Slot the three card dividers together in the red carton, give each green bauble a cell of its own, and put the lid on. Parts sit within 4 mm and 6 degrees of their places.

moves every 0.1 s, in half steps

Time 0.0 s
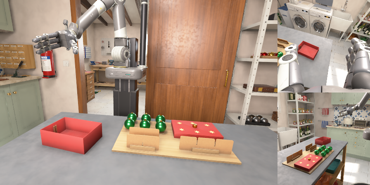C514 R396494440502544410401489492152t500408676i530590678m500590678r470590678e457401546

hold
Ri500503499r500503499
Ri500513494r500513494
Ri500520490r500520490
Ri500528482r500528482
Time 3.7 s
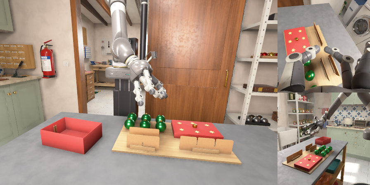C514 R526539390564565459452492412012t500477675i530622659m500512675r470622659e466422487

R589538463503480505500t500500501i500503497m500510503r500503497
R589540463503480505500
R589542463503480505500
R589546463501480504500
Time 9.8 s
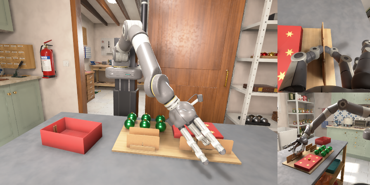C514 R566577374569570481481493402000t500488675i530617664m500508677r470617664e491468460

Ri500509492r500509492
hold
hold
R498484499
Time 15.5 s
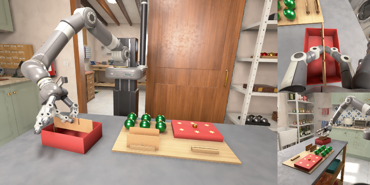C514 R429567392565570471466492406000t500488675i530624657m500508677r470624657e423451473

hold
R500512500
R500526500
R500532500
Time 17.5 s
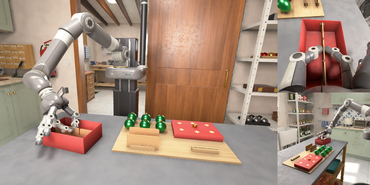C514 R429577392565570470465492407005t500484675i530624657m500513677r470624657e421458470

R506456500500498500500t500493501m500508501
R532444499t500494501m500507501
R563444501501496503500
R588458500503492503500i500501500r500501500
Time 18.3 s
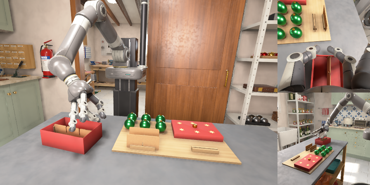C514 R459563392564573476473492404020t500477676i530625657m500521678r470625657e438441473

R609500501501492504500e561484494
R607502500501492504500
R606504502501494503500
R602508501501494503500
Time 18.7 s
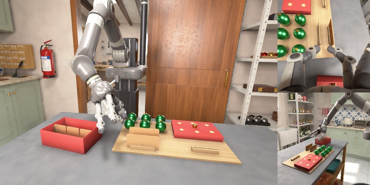C514 R486564392563575480479492403020t500477676i530625657m500521678r470625657e450439472

R594512500501494504500
R569520501
R542524501499498502500
R516516501
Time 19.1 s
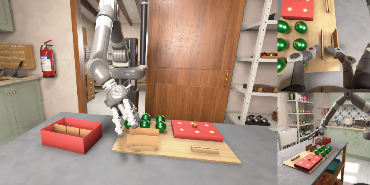C514 R499568392562576482482492402020t500477676i530625657m500521678r470625657e457441469

hold
hold
hold
R499512497501500498500
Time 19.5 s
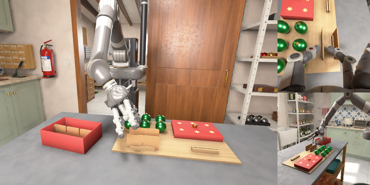C514 R499569392562576482482492402020t500477676i530625657m500521678r470625657e458441469

R499526497
R498530499
R500528500
R500520500
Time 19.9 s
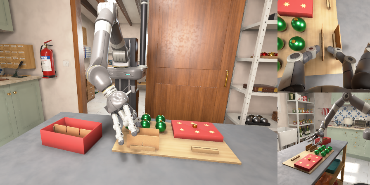C514 R499575392563576483482492402020t500477676i530625657m500521678r470625657e456445466

R499516502
hold
hold
hold
Rt500504500m500495500
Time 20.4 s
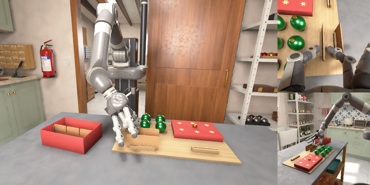C514 R499577392563576482482492402020t500477676i530625657m500521678r470625657e456446466

hold
Rt500504500
Rt500504500m500495500
Rt500504500m500495500
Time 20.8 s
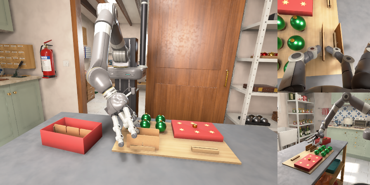C514 R499577392563576482482492402011t500481676i530625657m500516678r470625657e456446466

Rt500504500m500495500
Rt500504500m500495500
Rt500504500m500495500
Rt500504500m500495500
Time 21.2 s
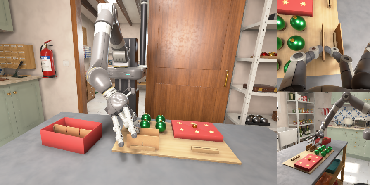C514 R499576392563576482482492402002t500485676i530625657m500511678r470625657e456446466

Rt500499500m500499499
Rt500506497i500498502m500489494r500498502
Rt500513494i500494505m500479489r500494505
Rt500518491i500491508m500473485r500491508
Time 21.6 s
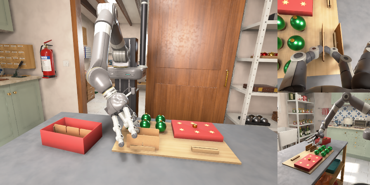C514 R499576392563576482482492402000t500487675i530623659m500508677r470623659e456446466

Ri500492507m500474486r500492507
Ri500492506r500492506
Ri500492506r500492506
Ri500494504r500494504
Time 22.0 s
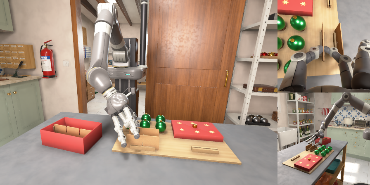C514 R499577392563576482482492402000t500487675i530613667m500507677r470613667e456446466

Ri500498501r500498501
hold
R500492500
R500478500
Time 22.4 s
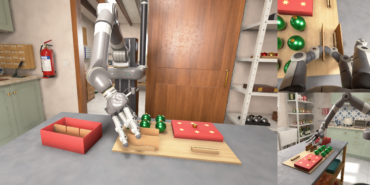C514 R499576392563576482482492402000t500487675i530604673m500507677r470604673e456446466

R498456499500502500500e510470520
R497432501500504500500e515454532
R499414504500512500500e515438547
R494408505500524500500e515430559
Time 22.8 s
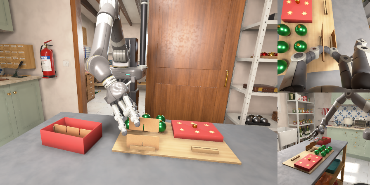C514 R499562392562576479477492403000t500487675i530603673m500507677r470603673e458436473

R488410505500532500500e515428566
R482414505500536500500e516432570
R475418507500536500500e515438572
R464422508501536498500
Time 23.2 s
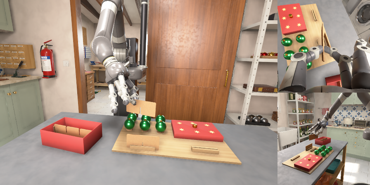C514 R495545393555576465455492411000t500487675i530603673m500507677r470603673e462421489

R455430509501536498500
R444438510500536500500
R434450509500536500500
R427462511502536501500
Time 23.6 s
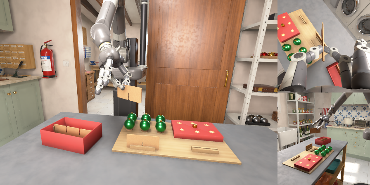C514 R482529395542575449429492430000t500487675i530603673m500507677r470603673e462412503

R421474511502536501500
R419484510500536500500
R417494512499538502500
R417500512499538502500
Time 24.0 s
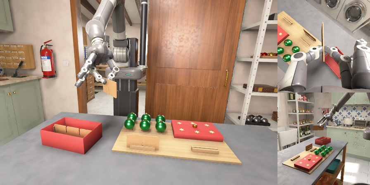C514 R464525397526575440412493453000t500487675i530603673m500507677r470603673e461408512

R417504512500536500500
R417508512500536500500
R417516512502538501500
R421526511501538503500
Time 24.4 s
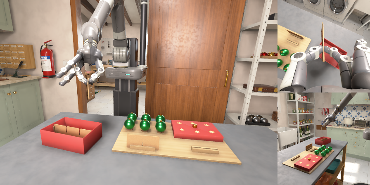C514 R447526399511575435403493475000t500487675i530603673m500507677r470603673e460407514

R432536508499534502500e505508478
R448542507500530500500e523514465
R456542505500528500500e540518458
R463548503499528502500e554526448
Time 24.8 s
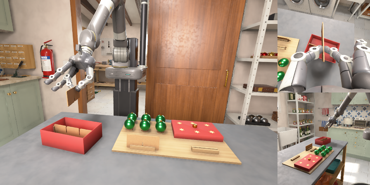C514 R433534401495576435400494500000t500487675i530603673m500507677r470603673e464410507

R470558501499530502500
R475568500501532503500
R481576500501532503500
R490576499499526502500
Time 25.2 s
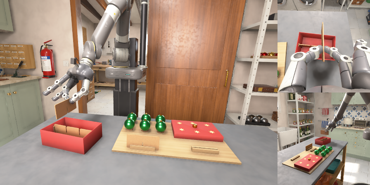C514 R425550402478577439404493526000t500487675i530603673m500507677r470603673e478420492

R496562499497514501500
R498542499497506501500
R500520500499502502500
hold
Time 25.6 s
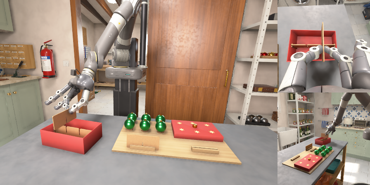C514 R424560402474576440406493533000t500487675i530603673m500507677r470603673e487429484

hold
hold
R501502498
R501506498499500502500
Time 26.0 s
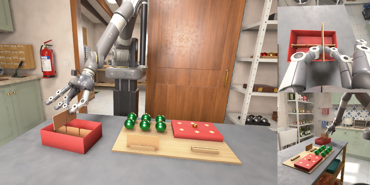C514 R425560402473576440406493533000t500487675i530603673m500507677r470603673e487429484

R501514498
R500520500
R498528499
R500534500
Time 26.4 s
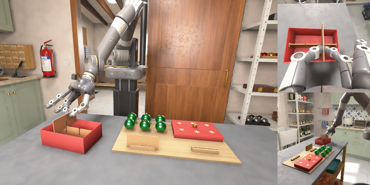C514 R425565401473575440406492533000t500487675i530603673m500507677r470603673e490434480

R500538500e525542474
R500538500t500517492i500505497m500475487r500505497
R500540500
R500538500
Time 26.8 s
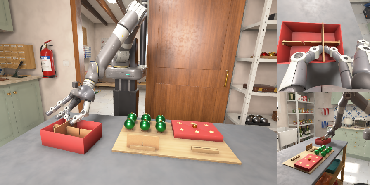C514 R425573401473576440406492533000t500488675i530606672m500507677r470606672e494442475

R500530500
R499520502
hold
R500502500
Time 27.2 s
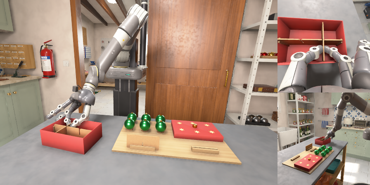C514 R425578401473575440406492533000t500488675i530608670m500507677r470608670e496447472

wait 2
Rt500513494m500481491
R499502502t500504498m500493497
Rt500499500m500501500
R500500500t500498500m500502500
R500496500t500497500m500503500
R500488500t500496500m500503500
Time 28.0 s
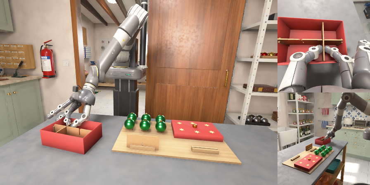C514 R425578401473575440406492533002t500485675i530608670m500510677r470608670e496447472

R500472500500496500500t500490500i500508494m500511500r500508494
R503456499503490499500t500493501i500507495r500507495
R507444498507480498500i500513490m500507501r500513490
R514440494509468499500i500510492m500503501r500510492
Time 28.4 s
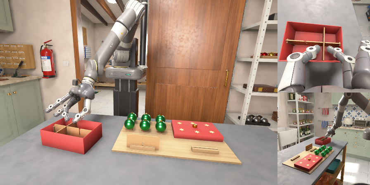C514 R426571401476576440404492527018t500478675i530612667m500519677r470612667e490437477

R522440490509464499500i500509492r500509492
R531446489511464499500i500506495r500506495e411430550
R540452485511464499500e419444544
R543460482511464499500e432460537
